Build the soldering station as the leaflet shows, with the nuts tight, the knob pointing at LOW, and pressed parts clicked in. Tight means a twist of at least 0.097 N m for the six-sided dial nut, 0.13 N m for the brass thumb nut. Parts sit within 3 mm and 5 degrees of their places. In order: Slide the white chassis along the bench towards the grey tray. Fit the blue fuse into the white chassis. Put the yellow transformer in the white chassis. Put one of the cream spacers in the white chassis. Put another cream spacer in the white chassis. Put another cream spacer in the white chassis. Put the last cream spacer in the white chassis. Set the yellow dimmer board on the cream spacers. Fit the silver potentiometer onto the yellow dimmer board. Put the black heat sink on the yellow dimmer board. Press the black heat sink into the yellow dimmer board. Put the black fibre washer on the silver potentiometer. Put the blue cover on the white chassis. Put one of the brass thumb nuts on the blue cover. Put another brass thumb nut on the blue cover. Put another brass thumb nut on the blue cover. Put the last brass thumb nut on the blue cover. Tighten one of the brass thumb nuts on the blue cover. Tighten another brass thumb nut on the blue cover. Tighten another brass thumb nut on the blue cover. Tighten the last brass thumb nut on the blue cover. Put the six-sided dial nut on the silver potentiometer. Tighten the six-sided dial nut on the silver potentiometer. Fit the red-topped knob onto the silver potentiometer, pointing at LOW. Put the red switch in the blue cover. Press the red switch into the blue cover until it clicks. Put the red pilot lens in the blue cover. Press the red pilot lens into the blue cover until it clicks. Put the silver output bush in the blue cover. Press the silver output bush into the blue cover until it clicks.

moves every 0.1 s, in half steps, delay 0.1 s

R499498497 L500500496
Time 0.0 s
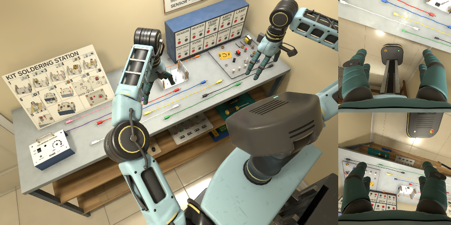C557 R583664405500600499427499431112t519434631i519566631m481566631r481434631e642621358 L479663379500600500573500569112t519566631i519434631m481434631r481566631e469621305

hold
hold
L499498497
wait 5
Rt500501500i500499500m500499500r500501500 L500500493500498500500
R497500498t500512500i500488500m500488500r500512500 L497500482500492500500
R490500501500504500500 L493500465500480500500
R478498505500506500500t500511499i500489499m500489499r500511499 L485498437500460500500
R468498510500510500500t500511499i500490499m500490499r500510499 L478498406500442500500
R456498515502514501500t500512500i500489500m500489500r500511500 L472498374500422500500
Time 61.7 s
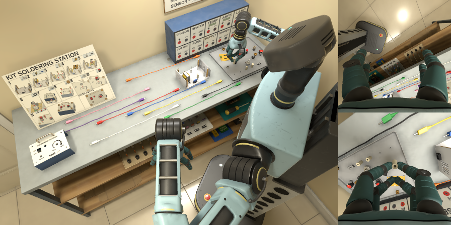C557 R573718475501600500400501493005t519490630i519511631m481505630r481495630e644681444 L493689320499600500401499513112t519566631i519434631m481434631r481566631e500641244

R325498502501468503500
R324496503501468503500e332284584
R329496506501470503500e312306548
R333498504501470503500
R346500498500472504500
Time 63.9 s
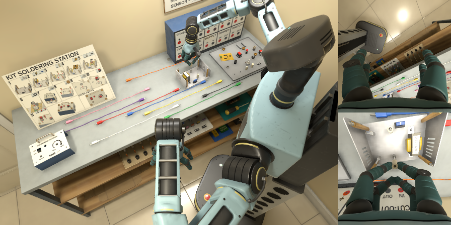C557 R517723476497600499409497458005t519490630i519511631m481505630r481495630e587634463 L493689320499600500401499513112t519566631i519434631m481434631r481566631e500641244

R501512498
R501512498
R501514498
R503514499
R503514499
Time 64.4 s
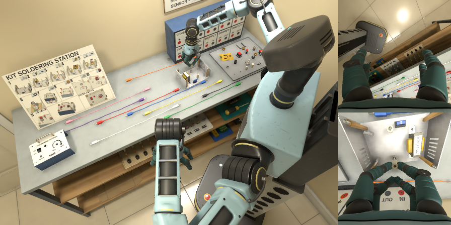C557 R517725476497600499409497458005t519490630i519511631m481505630r481495630e585635463 L493689320499600500401499513112t519566631i519434631m481434631r481566631e500641244

R503514499
R501514498
R501514498
R501514498
R503514499
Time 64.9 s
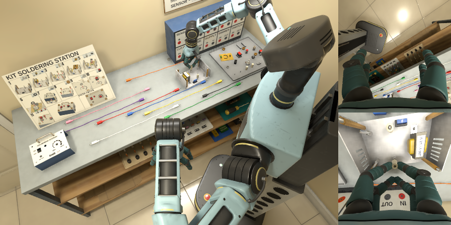C557 R517729476497600499409497458005t519490630i519511631m481505630r481495630e584636463 L493689319499600500401499513112t519566631i519434631m481434631r481566631e500641244

R503514499
R503512499
R501510498
hold
hold
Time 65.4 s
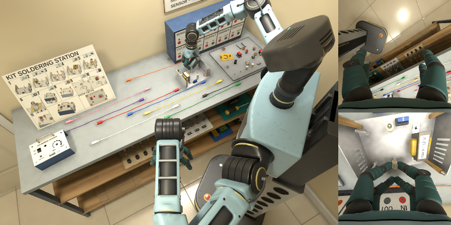C557 R517731476497600499409497458005t519490630i519511631m481505630r481495630e584637464 L493689319499600500401499513112t519566631i519434631m481434631r481566631e500641244

hold
Rt500510496i500482491m500486492r500515492
Rt500505499i500492497m500494497r500507497
Rt500499500i500501500m500501500r500499500
Rt500498500i500503500m500502500r500497500
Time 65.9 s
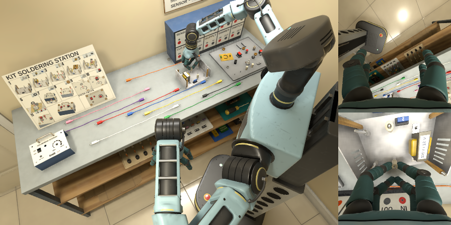C557 R517731476497600499409497458006t519489631i519511631m481506630r481494630e583637463 L493689319499600500401499513112t519566631i519434631m481434631r481566631e500641244

Rt500496500i500504500m500504500r500495500
Rt500496500i500504500m500504500
Ri500502500m500506500r500494500
Rt500499500i500501500m500506501r500494501
Ri500501500m500505501
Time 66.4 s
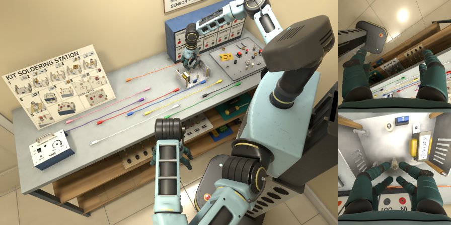C557 R517732476497600499409497458016t519484631i519516631m481512630r481488630e583637463 L493689320499600500401499513112t519566631i519434631m481434631r481566631e500641244

R503486499t500499501r500497501
R503470499t500499500r500498500
R504444500m500502500
R508424498500504500500t500498500i500501500m500503500r500497500
R521422497500516500500
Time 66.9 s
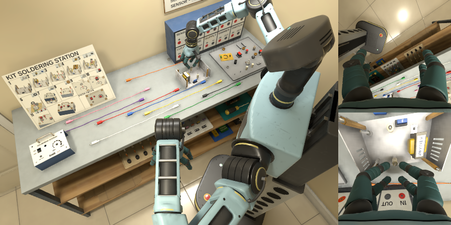C557 R517727476497600500409497459017t519483631i519517631m481516631r481484631e585636463 L493689320499600500401500513112t519566631i519434631m481434631r481566631e500641244

R538432495500532500500i500501500
R563454497498552499500
R584474498498570499500
R606488496498590499500
R622496493499604497500e624522497
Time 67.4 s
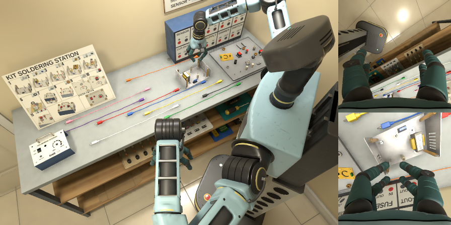C557 R528716476497600500401497487020t519482631i519518631m481518631r481482631e597631463 L493689319500600500401500513112t519566631i519434631m481434631r481566631e500641244

R627500492499610497500e632542493
R623502487498608499500e619526480
R620504485498604499500e596482463
R629502486497612498500e575424440
R647500488497626498500
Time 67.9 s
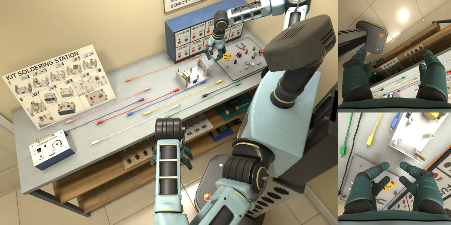C557 R551716475497600502417497556020t519482631i519518631m481518631r481482631e622635461 L493689320500600500401500513112t519566631i519434631m481434631r481566631e500641244

R659500491497634498500
R661498492498638499500
R655498493498632499500
R645498494498624499500
R631506494498612499500e544470429
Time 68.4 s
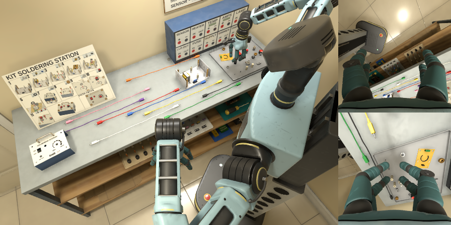C557 R581716473499600501490499599020t519482631i519518631m481518631r481482631e633616444 L493689319500600500401500513112t519566631i519434631m481434631r481566631e500641244

R615518494498598499500e538486446
R593542494498580499500
R573562496498560499500
R547568496501538498500
R527562498501522498500
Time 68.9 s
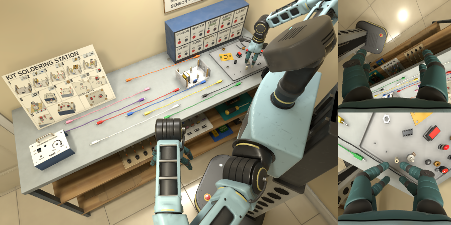C557 R600723472499600500547500588020t519482631i519518631m481518631r481482631e639612435 L493689319499600500401499513112t519566631i519434631m481434631r481566631e500641244

R513542498
hold
hold
hold
hold
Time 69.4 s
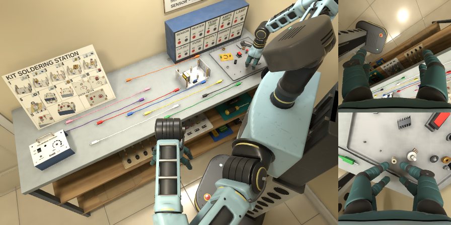C557 R602730472500600500553500585020t519482631i519518631m481518631r481482631e637614439 L493689320499600500401499513112t519566631i519434631m481434631r481566631e500641244

R501512498
R501524498
R501532498
R501534498
R499526497
hold
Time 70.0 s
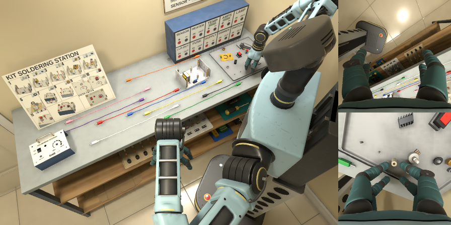C557 R602734472500600500553500585020t519482631i519518631m481518631r481482631e636616443 L493689320499600500401499513112t519566631i519434631m481434631r481566631e500641244

hold
R501500498t500505500i500495500m500495500r500505500
hold
Rt500505500i500495500r500505500
Rt500505500i500495500m500495500r500505500
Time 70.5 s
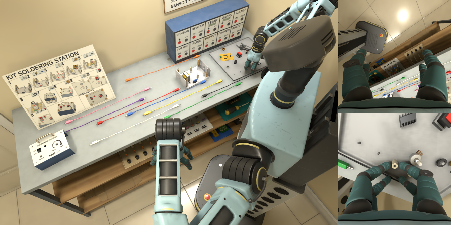C557 R602736471500600500553500585014t519485631i519515631m481515631r481485631e635617444 L493689320499600500401499513112t519566631i519434631m481434631r481566631e500641244

Rt500505500i500495500m500495500r500505500
Rt500501500i500499500r500505500
Rm500495500r500505500
Rt500499499m500495500r500505500
Rm500495500r500505500
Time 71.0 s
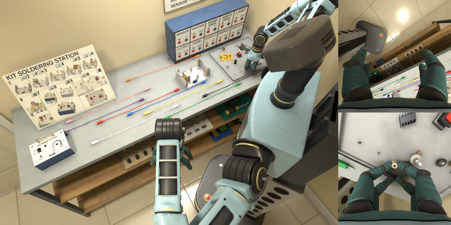C557 R602736471500600500553500585009t519488632i519513632m481509631r481491631e635617444 L493689320499600500401499513112t519566631i519434631m481434631r481566631e500641244

Rt500504499i500494498m500497499r500503499
Rt500510497i500487495m500491495r500510495
Rt500514495i500480491m500484491r500517490
Rt500513494i500479490m500483490r500518490
Rt500513494
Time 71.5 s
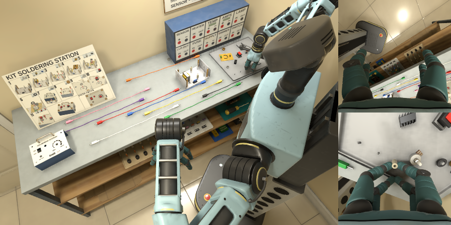C557 R602736471500600500553500585006t519490631i519512631m481506630r481495631e635617444 L493689320499600500401499513112t519566631i519434631m481434631r481566631e500641244

hold
Rm500483491
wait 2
R501480498
R500460500
R494434499500496500500
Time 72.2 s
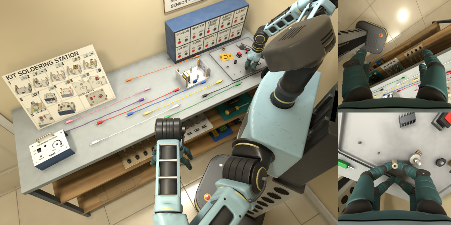C557 R602735472500600500553500585005t519490631i519512631m481506630r481495630e635617443 L493689320499600500401499513112t519566631i519434631m481434631r481566631e500641244

R483418497500492500500
R453416492500480500500
R419422490497466501500
R382434485497450501500
R352444484498438499500
